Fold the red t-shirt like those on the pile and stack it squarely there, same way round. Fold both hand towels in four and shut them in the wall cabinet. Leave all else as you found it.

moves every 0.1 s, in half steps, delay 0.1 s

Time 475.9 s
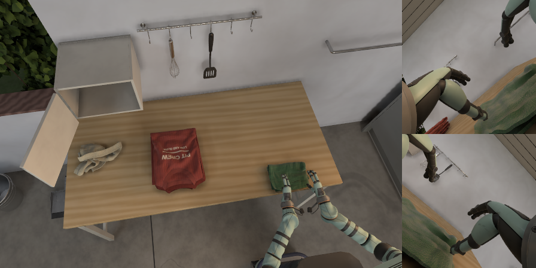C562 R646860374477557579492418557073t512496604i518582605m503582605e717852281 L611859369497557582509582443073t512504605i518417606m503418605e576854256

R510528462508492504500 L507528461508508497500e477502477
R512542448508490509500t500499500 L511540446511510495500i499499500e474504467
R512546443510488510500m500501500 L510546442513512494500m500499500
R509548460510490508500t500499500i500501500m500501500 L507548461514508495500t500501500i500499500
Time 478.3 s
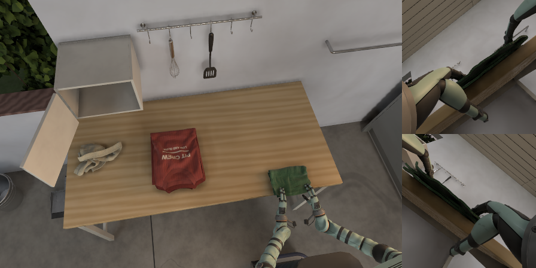C562 R648886364466540585494409541078t512494604i518584605m503585605e715853280 L613886359506540591507591460078t512506605i518415605m504414605e574853259

L502498489
Lm500502500
Rm500499500
hold
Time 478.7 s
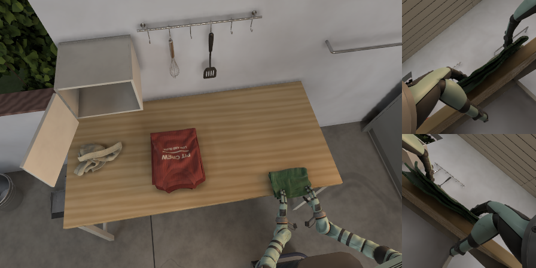C562 R648886362465540585494409541078t512494604i518584605m503585605e716853278 L614886357506540592507591460078t512506605i518415605m504415605e574853256

hold
Lm499502500
L499498498
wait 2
R500486500506498501500t500502500i500498500m500498500 L500486500504500502500t501499500i500501500e493496507
R500476503508498501500t500507501i499496501 L498476501508500501500t501493501i500505501m500503500
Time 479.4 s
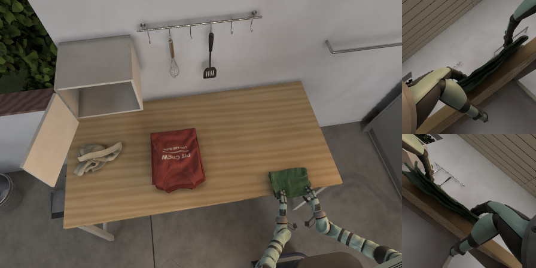C562 R648886362465540585494409541078t512494604i518584605m503585605e716853278 L613886357506540592507591460078t512506605i518415605m503415605e574853256

R500472503508500501500t500503500i500498500m500498500 L497472502508500501500t500498500i500502500
R498474501508500501500t500506501i500496501m500498500 L501474502508500501500t500495501i500503501m500503501
R499482498508500501500t501517501i500489501m500493500 L502482499508500501500t500484501i500510501m500507500
R501490494507500500500t500503500i500497500m500495500 L500490497507500500500t500497499i500503499m500505500
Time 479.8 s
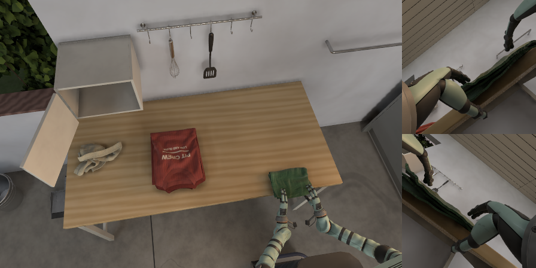C562 R648880363464534587495406534069t513499605i518580606m503582605e717852279 L613880358506534594505594466070t513501605i518419606m503419605e572853257

R501494494506500501500t500501499m500495500 L501494494506500501500i500505499m500505500
R501496494506500501500t500497499i500500499m500495500 L501494494506500501500t500503499i500500499m500505500
R501496494506500501500t500500499i500499499m500495500 L501494494506500501500t500498500i500504500m500505500
R501494494506500501500t500503500i500496500m500495500 L501494494506500501500t500495500i500504500m500505500
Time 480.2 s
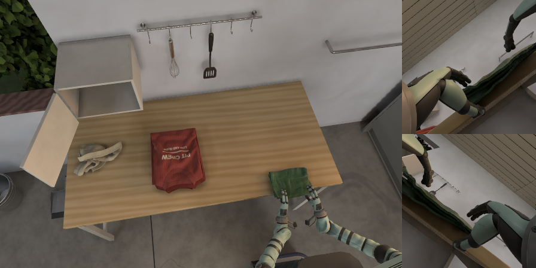C562 R648879362464530589495405530059t513504605i518576606m503575605e716853279 L613879357505530595505595470059t513497605i518425605m503426605e572853258

R501494494506500501500t500504500i500496500m500495500 L501496494506500501500t500496500i500504500m500505500
R501496494506500501500t500507500i500493500m500495500 L501496494506500501500t500495500i500506500m500505500
R499496496506500501500t500504500i500490500m500495500 L501494494506500501500i500504500m500505500
R499496496506500501500t500506500i500489500m500495500 L502494496506500501500t500494500i500506500m500505500
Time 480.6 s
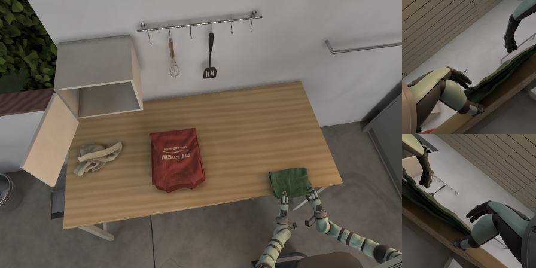C562 R648879362464526590496403526048t513509605i518570606m504569605e716853279 L613879356505526596504596474048t513492605i517431606m503432605e573853258

R500494497i500495500m500495500 Lt500491500i500505500m500505500
Rt500506500i500494500m500495500 L499496498t500494500i500505500m500505500
R502494499t500509500i500495500m500495500 L499494498i500506500m500505500
Rt500506500i500494500m500495500 Lt500496500i500506500m500505500
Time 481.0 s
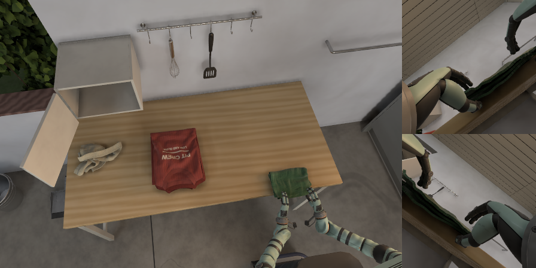C562 R648878361464524590496403524037t513514605i518562606m504564605e715853279 L614878356505524597504597476036t513485605i517436606m503437605e573853258

R499494498t500504500i500495500m500495500 L502494499t500495500i500506500m500505500
Rt500504500i500494500m500495500 Lt500493500i500506500m500505500
R500494500t500505500i500495500m500495500 L500494500i500506500m500505500
Rt500507500i500493500m500495500 Lt500495500i500506500m500505500
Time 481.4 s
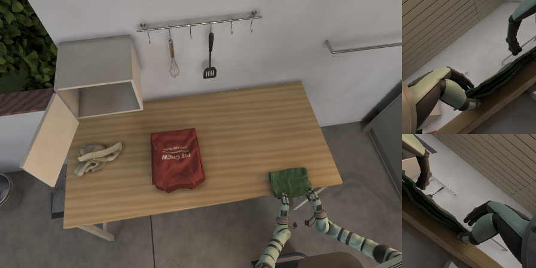C562 R648878361464524590496403524023t513520605i518554606m504558605e716853279 L614878356505524597504597476023t513479605i517444606m503443605e573853258

Rm500495500 Lt500495500i500506500m500505500
R502496499t500505500i500494500m500495500 L499494498t500494500i500506500m500505500
R502494499t500505500i500493500m500495500 Lt500494500i500506500m500505500
Rt500505500i500493500m500495500 Lt500494500i500507500m500506500
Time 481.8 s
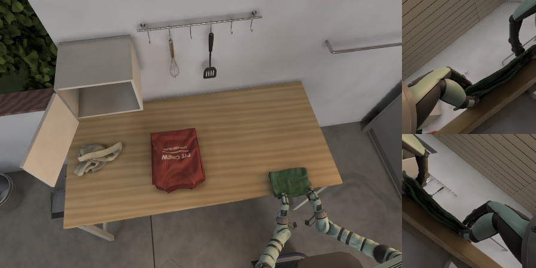C562 R648877362464524590496403524011t513526605i518549606m504552605e716853279 L614877356505524597504597476013t513474605i517450606m503448605e573853258

R499496498t499506500i500492499m500495500 L502496499t500493499i500507499m500506499
R499496498t499506500i500493498m500495500 Lt499492499i500509498m500506499
Rt500508499m500495500 Lt499496499i500509497m500507499
Rt500504499i499497499m500494500 Li500504499
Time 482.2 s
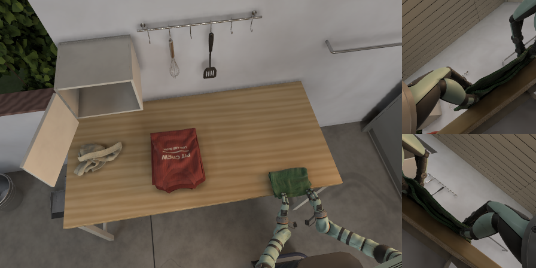C562 R648877362464524590496403524003t512529606i519543606m504546606e716853279 L614877356505524597504597476007t513472606i518454607m503453606e573853258

Rm500494499 Lm501508499
Rm500493499 Lt500492498i499504499
Rt502516495i499491496m500496497 Lt501477492i498514494m501508495
Rt504530487i498482491m501492494 Lt503464484i497523489m501512492
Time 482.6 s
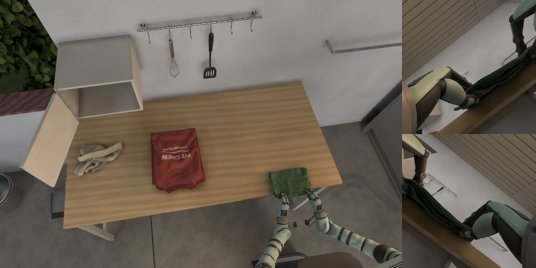C562 R648877362464524590496403524002t512528606i518542606m503542607e716853279 L614877356505524597504597476006t513474606i518455606m504456607e573853258

Rt506542477i497475485m501488491 Lt505457476i498527484m501515490
Rt506542476i496475485 Li499527485
Li497526485m503515491
hold
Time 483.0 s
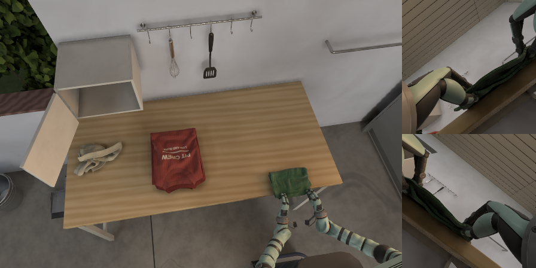C562 R648877362464524590496403524000t511531605i518542605m504543605e716853279 L614877356505524597504597476003t513472606i518456606m502455606e573853258

Lt505460477
R501486502494502499500 L498488501494500499500
R500468507486502498500 L499468506486500498500
R499454508481500497500t507539477 L499454508481500497500
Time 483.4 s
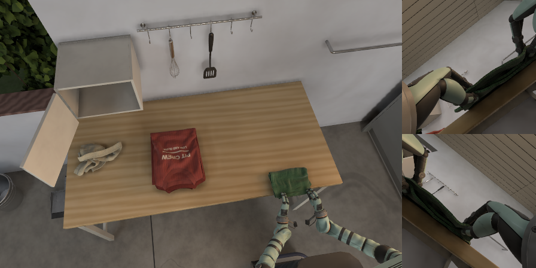C562 R648875362465527590496404527000t511532605i518541605m504543605e717853278 L614875357505527596504596472003t514471605i518456606m503455606e572853257

R499450508478500496500 L499450508478500496500
R499452513478500496500 L496450512478500496500
R498454521478500496500 L495452521478500496500e505502489
R495456528476500497500 L495456528478500496500e514502500
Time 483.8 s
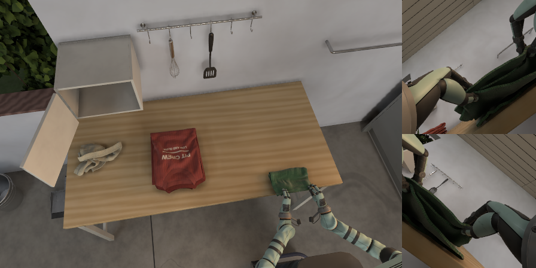C562 R648866365466543584493410543000t511532605i518541605m504543605e723852276 L613866360506543590507590456003t514472606i518456606m503456606e570854251

R496456529476500497500 L495458531475500496500e519504506
R496466525481500497500 L495466528481500497500e513502515
R494482523488498496500 L497482524489500498500e503496522
R494494523493500497500 L496494522492500499500t505459477e497492524
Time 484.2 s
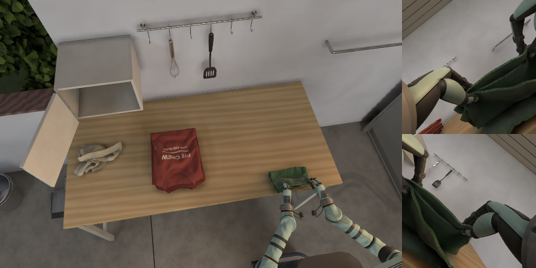C562 R647859372466557575491419558000t511532605i518541605m504543605e721852279 L612859367508557582509581443003t513472606i518457606m503456606e573854254

R497498524493500497500 L496500522492500499500
R497498517494500499500 L497498517494500499500
hold
hold
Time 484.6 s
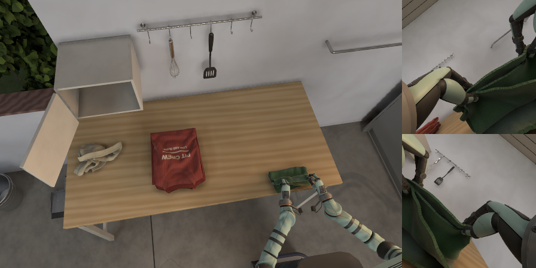C562 R646859376467560573490421561000t511532605i518541605m504543605e720851282 L611859371508560579510579439003t513472606i518457606m503456606e572852258

R500496497
L499498498
hold
hold
